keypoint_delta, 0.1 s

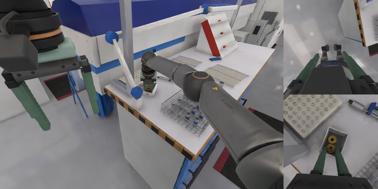R 39 461 643, 3 95 30, 100 0 -9, 26. L -138 195 189, 0 100 0, 89 0 46, 80. Camera 492, 0 61 79, 100 0 0

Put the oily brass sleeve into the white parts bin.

R500501500485500501515500499 L500500500
